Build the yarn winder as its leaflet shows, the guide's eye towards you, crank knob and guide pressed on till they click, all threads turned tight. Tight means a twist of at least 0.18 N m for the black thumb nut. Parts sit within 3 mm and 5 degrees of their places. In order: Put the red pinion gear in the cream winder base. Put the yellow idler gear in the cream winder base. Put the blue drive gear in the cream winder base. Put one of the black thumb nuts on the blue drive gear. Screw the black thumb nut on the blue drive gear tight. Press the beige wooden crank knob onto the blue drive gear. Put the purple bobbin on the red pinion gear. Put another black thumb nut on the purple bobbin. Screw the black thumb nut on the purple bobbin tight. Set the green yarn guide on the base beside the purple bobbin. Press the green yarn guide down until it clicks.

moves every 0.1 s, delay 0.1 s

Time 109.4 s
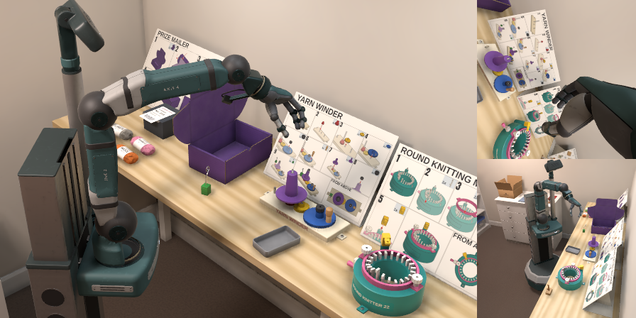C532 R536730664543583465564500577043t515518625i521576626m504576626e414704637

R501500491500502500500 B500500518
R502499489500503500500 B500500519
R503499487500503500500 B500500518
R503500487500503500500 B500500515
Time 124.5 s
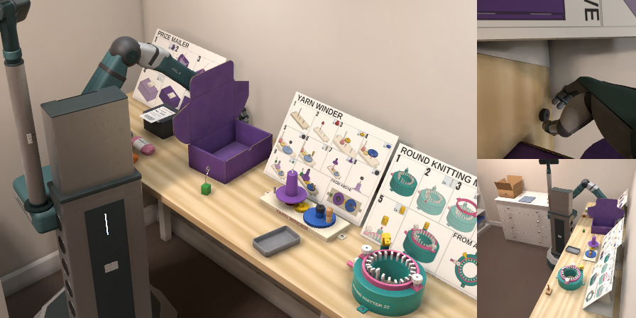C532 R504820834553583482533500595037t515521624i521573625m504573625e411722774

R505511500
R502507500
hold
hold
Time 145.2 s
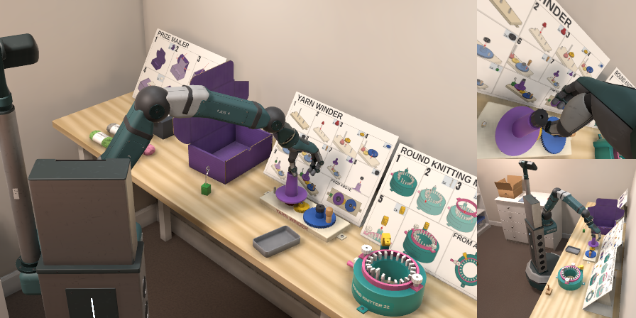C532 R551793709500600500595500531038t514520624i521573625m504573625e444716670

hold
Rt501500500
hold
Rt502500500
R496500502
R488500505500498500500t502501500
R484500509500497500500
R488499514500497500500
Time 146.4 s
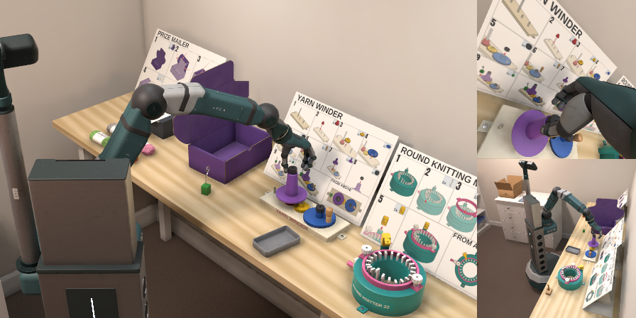C532 R546793717500600500593500536044t516514625i521573625m504573625e441715672

R515499504t501509499
R515499497500501500500t499507499
R511495491500502500500t496504500
R503489487500502500500t494502500
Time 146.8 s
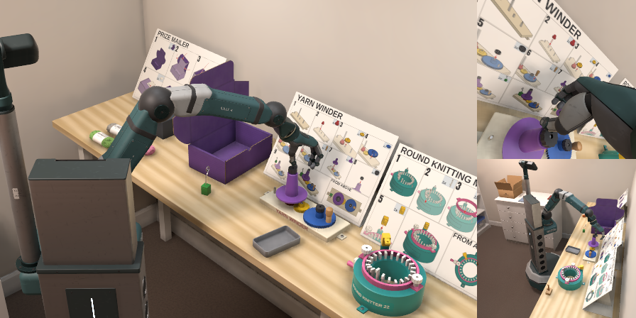C532 R552792718500600500594500535034t523524624i521573625m504573625e446718674

R496488484500502500500t492498500
R492494480500503499500t493495501
R493503480500503500500t494492501
R494511488t496489502
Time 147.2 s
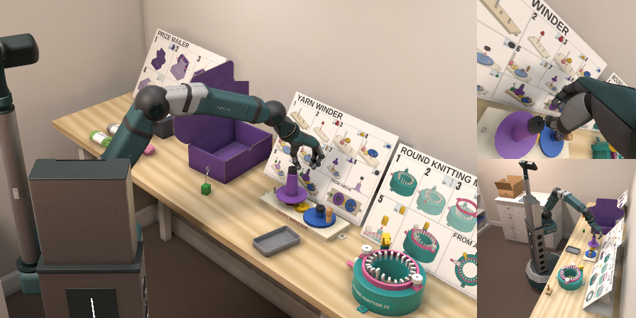C532 R551789710500600500595499531031t515527624i521573625m504573625e444715671

R494512499t500494500
R491507508500498500500t502498500
R489502512500497500500
R491500515500497500500
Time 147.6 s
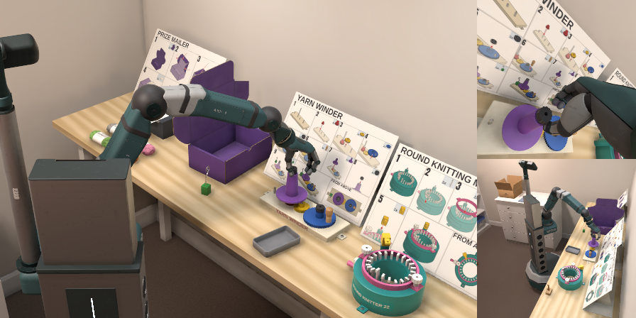C532 R548793710500600500595500532039t513520624i521573625m504573625e442714670

R496500517500497500500t505501500
R501500517500497500500t506504500
R507500515t508507500
R513500511t505510499
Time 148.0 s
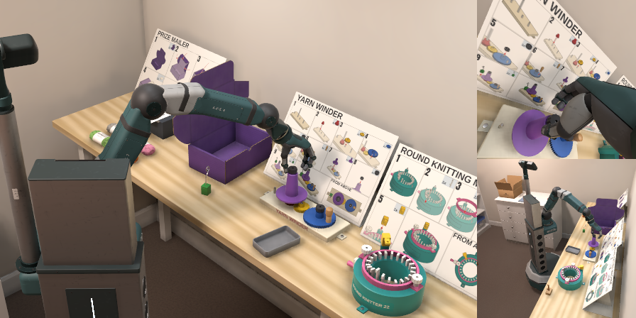C532 R546793717500600500593500536045t514513625i521573625m504573625e441714672

R516500504t502510499
R516499497500501500500t499508499
R512495491500502499500t496506499
R503489487500502500500t493503500
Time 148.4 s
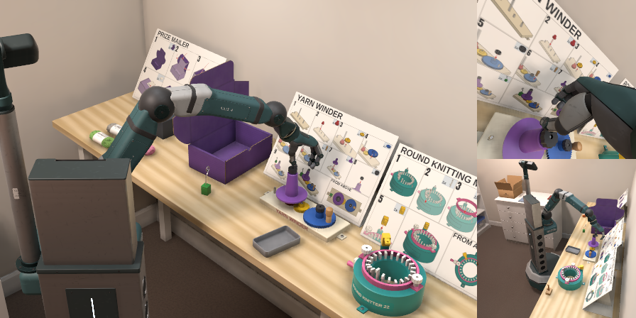C532 R552792718500600500594500535034t522525624i521573625m504574625e446718674

R495487488499499499500t493499500
R491492494495493496500t494496501
R491498499493488494500t496493501
R490501500491486494500t496490502
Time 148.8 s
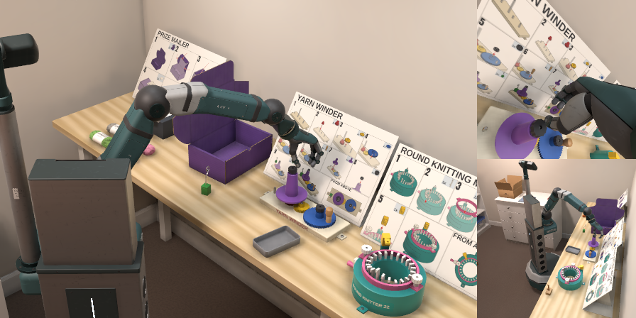C532 R551788714504600496591498541028t516530623i521573625m504573625e443716672

R490502500491486494500t497489502
R490503500491486494500t499489501
R490503500491486494500t500490501
R490504500491486494500t501490501
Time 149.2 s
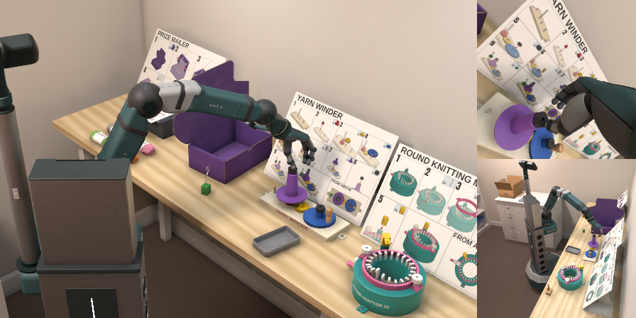C532 R547788713516598485580496559035t512523624i521573625m504574625e439713671

R490505501491486493500t502497500
R490505501491487493500t502502500
R492507500492489495500t502504500
R494509500494492496500
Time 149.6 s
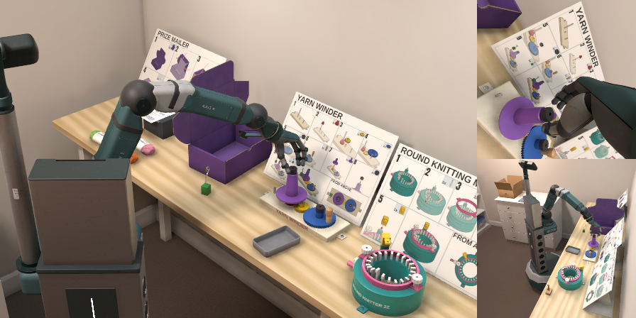C532 R544790713528593477568498573042t514517624i521573625m504573625e435711670

R496509501497495498500
Rt500501500
R500502500
R500500500500500500500
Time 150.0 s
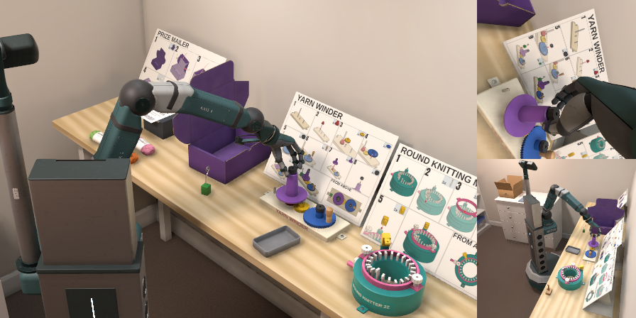C532 R542793713533591474562500579039t515520625i521573625m504573625e434711670

R500500500
Rt500506500i500495500m500496501
hold
Ri500495500m500495500
Rt500505500i500495500m500494500
Rt500502500i500495500m500494500
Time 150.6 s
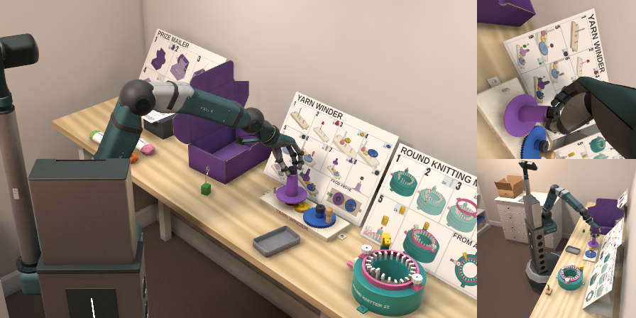C532 R542793713533591474562500579030t515525625i521569625m504570626e434711670

Rt500500499i500495500m500495500
Ri500499500m500494500
Rm500494500
Rt500503499i500496499m500499499
